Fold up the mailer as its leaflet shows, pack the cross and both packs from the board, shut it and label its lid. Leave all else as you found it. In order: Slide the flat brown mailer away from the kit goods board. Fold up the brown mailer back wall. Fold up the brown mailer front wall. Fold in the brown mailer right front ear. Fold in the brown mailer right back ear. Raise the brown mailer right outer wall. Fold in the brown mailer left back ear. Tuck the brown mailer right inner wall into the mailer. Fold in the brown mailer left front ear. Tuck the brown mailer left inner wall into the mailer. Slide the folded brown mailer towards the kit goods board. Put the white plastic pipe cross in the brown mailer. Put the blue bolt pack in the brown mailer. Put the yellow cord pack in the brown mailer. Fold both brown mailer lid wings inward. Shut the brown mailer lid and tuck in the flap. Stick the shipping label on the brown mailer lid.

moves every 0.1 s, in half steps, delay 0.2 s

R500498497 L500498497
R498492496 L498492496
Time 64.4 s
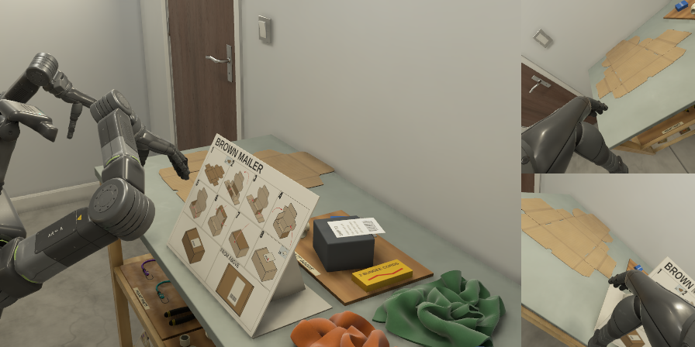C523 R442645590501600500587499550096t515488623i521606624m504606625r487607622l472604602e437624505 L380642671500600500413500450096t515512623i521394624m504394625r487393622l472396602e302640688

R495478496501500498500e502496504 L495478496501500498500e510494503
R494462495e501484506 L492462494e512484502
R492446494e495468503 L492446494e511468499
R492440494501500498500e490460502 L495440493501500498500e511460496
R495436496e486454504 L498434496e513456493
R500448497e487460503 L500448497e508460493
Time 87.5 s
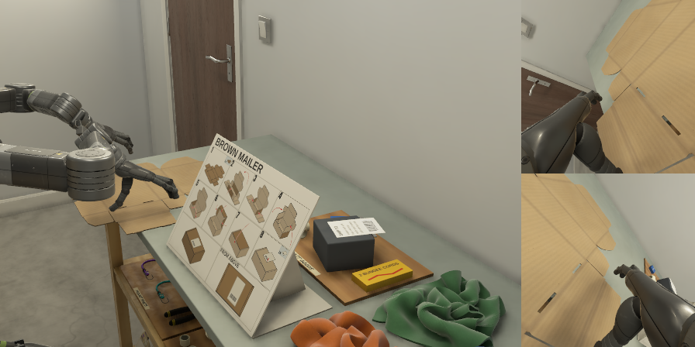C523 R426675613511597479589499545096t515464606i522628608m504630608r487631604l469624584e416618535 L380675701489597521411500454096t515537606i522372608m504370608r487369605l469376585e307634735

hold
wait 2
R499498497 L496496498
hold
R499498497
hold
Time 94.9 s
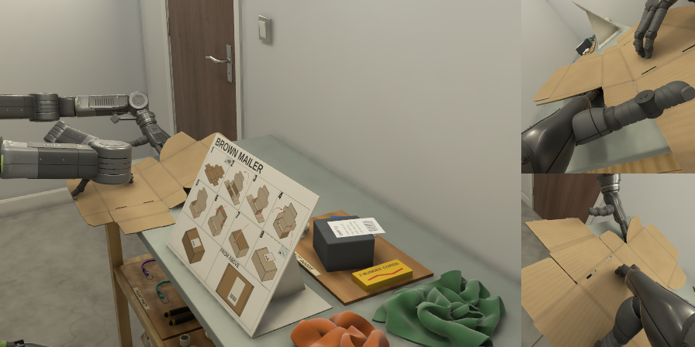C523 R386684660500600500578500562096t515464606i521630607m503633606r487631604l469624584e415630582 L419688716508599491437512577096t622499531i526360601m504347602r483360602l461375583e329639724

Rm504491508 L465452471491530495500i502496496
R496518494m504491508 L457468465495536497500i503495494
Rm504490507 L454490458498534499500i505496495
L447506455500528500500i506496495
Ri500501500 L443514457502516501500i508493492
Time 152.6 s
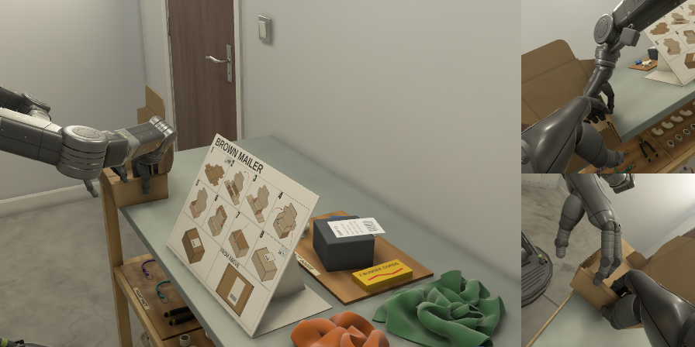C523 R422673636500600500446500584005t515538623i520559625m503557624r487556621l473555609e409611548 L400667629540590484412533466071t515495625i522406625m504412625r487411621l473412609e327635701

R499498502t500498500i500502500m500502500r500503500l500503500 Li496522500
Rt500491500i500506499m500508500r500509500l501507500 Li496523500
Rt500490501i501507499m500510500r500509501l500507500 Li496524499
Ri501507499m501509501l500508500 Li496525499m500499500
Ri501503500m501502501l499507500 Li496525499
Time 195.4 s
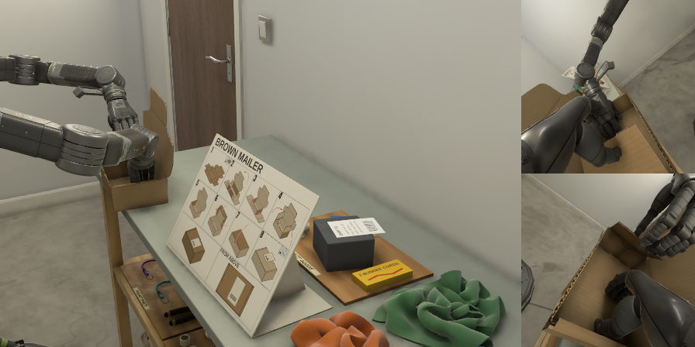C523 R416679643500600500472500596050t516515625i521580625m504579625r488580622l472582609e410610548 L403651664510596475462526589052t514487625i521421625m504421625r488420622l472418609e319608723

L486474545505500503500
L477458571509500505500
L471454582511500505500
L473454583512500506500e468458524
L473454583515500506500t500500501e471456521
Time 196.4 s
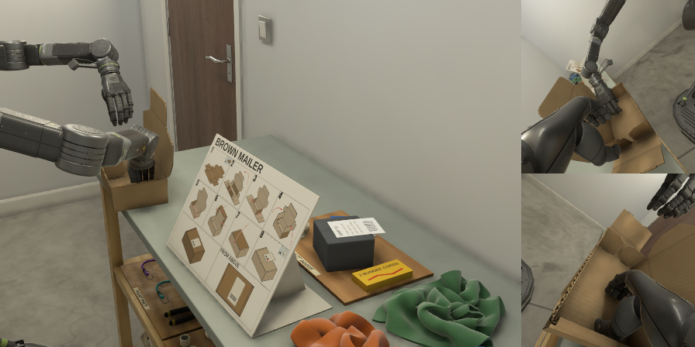C523 R416679643500600500472500596050t516515624i521580625m504579625r488580622l472582609e410610548 L393639693506599486461515591049t515484625i521421625m504421625r488420622l472418609e308598730

L457528618492502498500e475510505
L466522593494502499500
Rt497505501 L482510552
hold
hold
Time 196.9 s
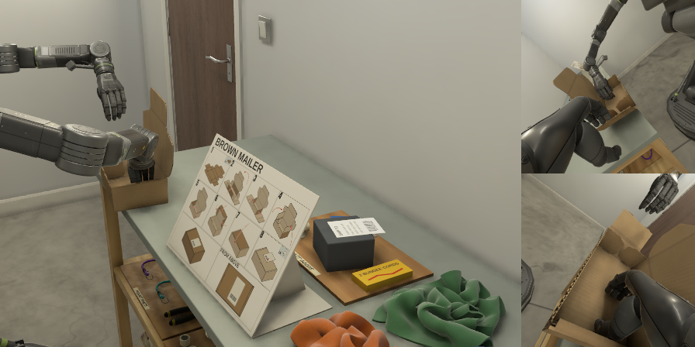C523 R416679643500600500472500596050t516514624i521580625m504579625r488580622l472582609e410610548 L383645718508598480463521590050t515485624i521421625m504421625r488420622l472418609e300601732

hold
Rt498505500
L503500499
hold
L505500498
Rt498505499
hold
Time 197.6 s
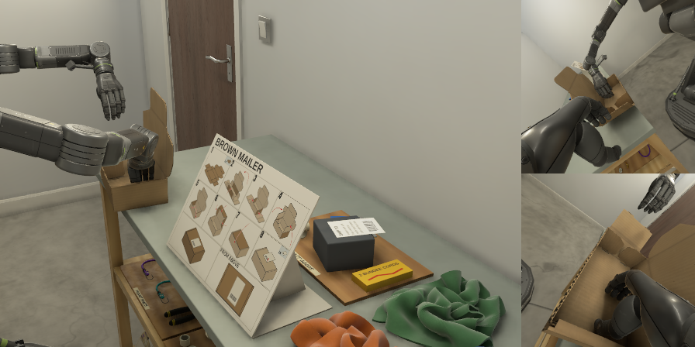C523 R416679643500600500472500596050t516514625i521580625m504579625r488580622l472582609e410610548 L381646722508598479463522590050t515485624i521421625m504421625r488420622l472418609e300601732

hold
hold
L495536479501490498500
L490570459501480498500
Rm500500501 L495570439500480500500
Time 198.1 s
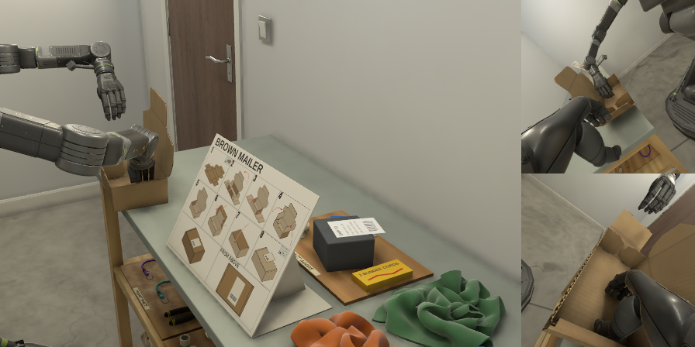C523 R416679643500600500472500596050t516514624i521580625m504579625r488580622l472582609e410610548 L382646721508598479463522590050t515485624i521421625m504421625r488420622l472418609e300601732

L508536432498486499500
L522498426e496498500
L528476424e509488500
Rt497506501m501501501 L530464419500500500500
L532464420
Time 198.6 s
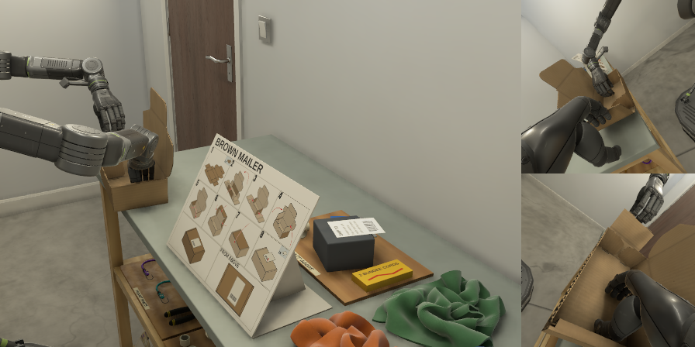C523 R416679643500600500472500596051t516514624i521580625m504579625r488580622l472582609e410610548 L382656709511597480453523585049t515485624i521421625m504421625r488420622l472418609e294605733

Rm501502500 L534470421
L537480424500502500500
Rm500501500 L538496434500506500500m500499501
L538510448500512500500e554502483
Rm499499500 L537524463500510500500m500499500e550508481
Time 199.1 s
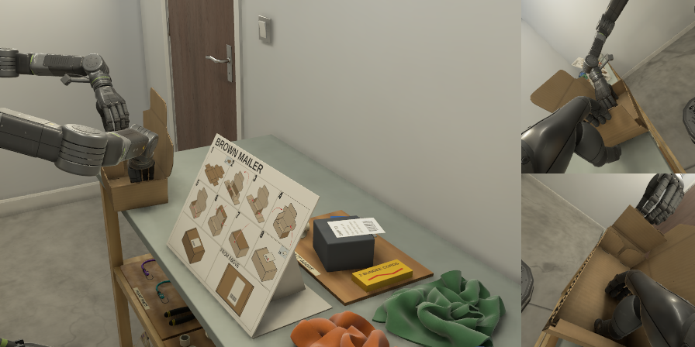C523 R416679643500600500472500596051t516514625i521580625m505580625r488580622l472582609e410610548 L390648689511597480453523585050t515485624i521421625m504421625r488420622l472418609e300604732

Rt498505499 L533530474500508500500
L521526486
L510512494
Lm500501500
hold
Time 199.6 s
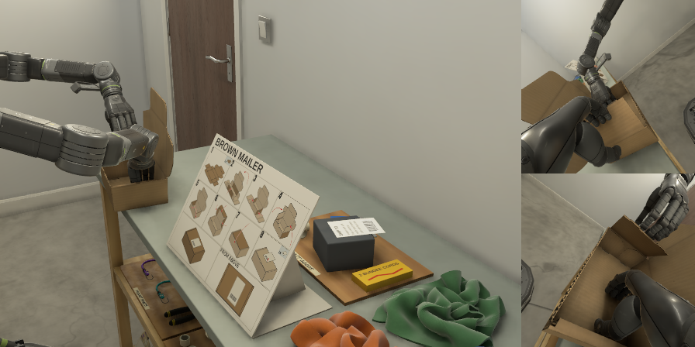C523 R416679643500600500472500596051t516514624i521580625m504580625r488580622l472582609e410610548 L397653682510597479459523588050t515485624i521421625m504420625r488420622l472418609e311606727

hold
L514516503488504494500
Rt498506500 L527532505474510489500
L530550498471510487500i500498500
Rm500499500 L530552486480508492500
L522546480504504502500i500498500
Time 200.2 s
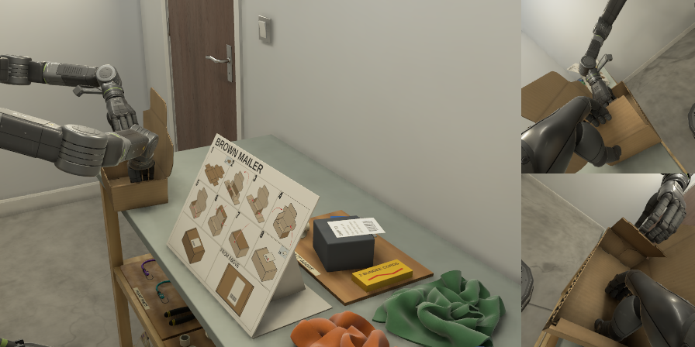C523 R416679643500600501472500596051t516514624i521580625m504580625r488580622l472582609e410610548 L398654682512596475461528588049t515485624i521422625m504421625r488420622l472418609e312610726

L515532480522502509500
L508518488523500507500i500501500m500498500
Li500501500
Rt498506501 Lm500498501
L501500503502500501500
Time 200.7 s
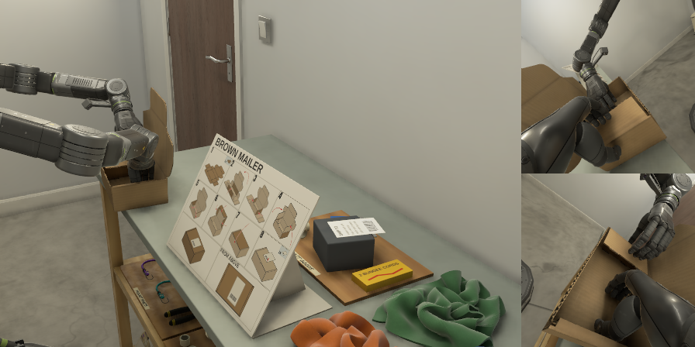C523 R416679643500600500472500596050t516514624i521580625m504579625r488580622l472582609e410610548 L403664679511596473465529589050t515485624i521420625m504422625r488420622l472418609e318614721

hold
hold
Rm500501500 L502508496509500505500t500495500i500505500m500505500r500505500l500504500
L502514496517500506500e513480500
L503518495524500510500i500505500m500506500r500505500l500504500
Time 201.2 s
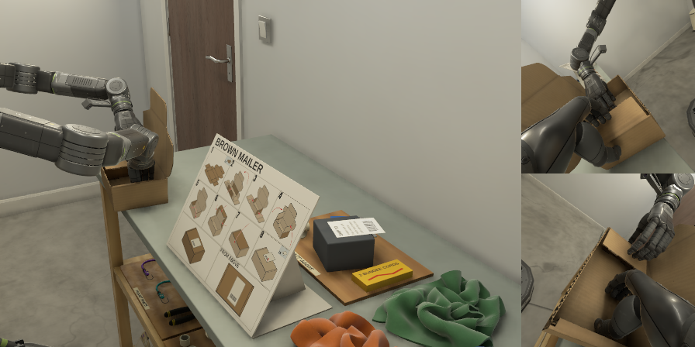C523 R416679643500600500472500596050t516515625i521580625m504579625r488580622l472582609e410610548 L403664679511596475465528590050t515485624i521421625m504420626r488420622l472418609e318614721

L503518499524500510500t500501500i500505500m500506500r500505500l500504500
Rt497505499 L502520501520500508500i500505500m500501500r500505500l500504500
L501520503517500506500i500505500r500505500l500504500
Rt497504499 L500520504515500506500t501492499i500502499m500502499r500504500l500505500
L500520504515500506500i500502499
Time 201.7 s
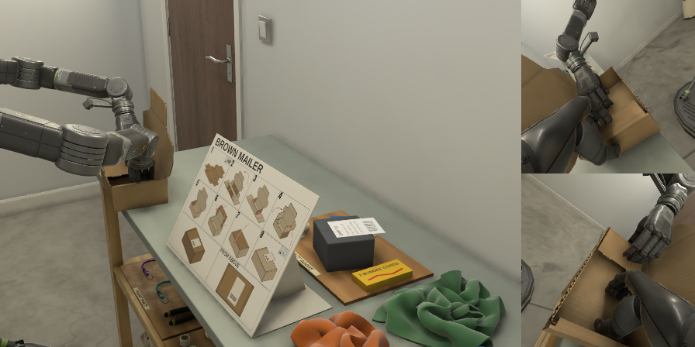C523 R416679643500600500472500596050t516515625i521580625m504580625r488580622l472582609e410610548 L403668679504599490464511593041t515483624i521428625m504425626r488428622l472424609e322610720

L499520506513500505500t501492499m500503499r500502500l500504500
L500516504511500505500t500495499i500502500m500503500r500502500
L498514504509500505500i500503500r500501500l500502500
Rt497504500 L499510506507500504500l500502500
L498510508504502502500t500498500m500502500r500501500
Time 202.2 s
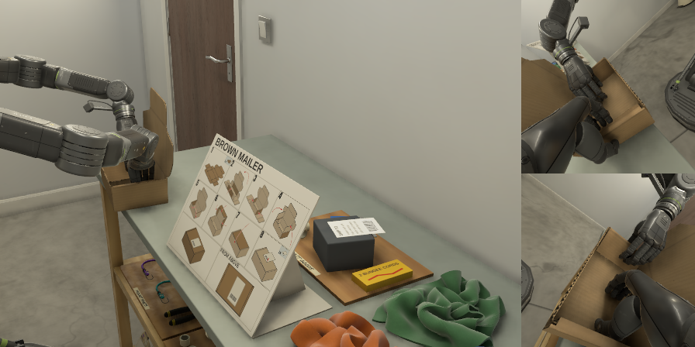C523 R416679643500600500472500596050t516515624i521580625m504579625r488580622l472582609e410610548 L403672680500600501464499593031t516475623i521430624m504428625r488432622l472430609e324608719

Rt497504501 L498506508498504499500t500498500i500502500l501502500
L498504508495504497500t500498500i500503500m500502500
Rt497503501 L497502510493504496500t500498500l500502500
L498500508494504499500t500498500i500504500m500502500r500501500
Lt500497500l500502500
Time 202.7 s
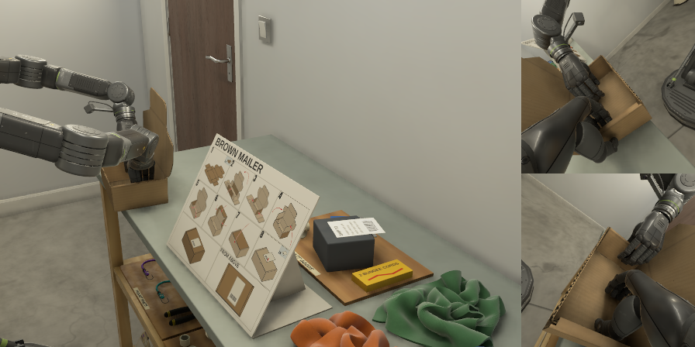C523 R416679643500600500472500596050t516515624i521580625m504580625r488580622l472582609e410610548 L403673681500600502466498594026t516472623i521432625m504430625r488433622l473433609e324609719

L499498502500502500500t500496499i500506499m500503499
L499498502502502501500t500495499i500507499m500504499r500502500l500502500
Lt500495499i500508499
Rt497503500 Lt500495499i500508498m500504499
R500500500500500500500 L500500500t500493498i500509498m500504499r500502499l500502500
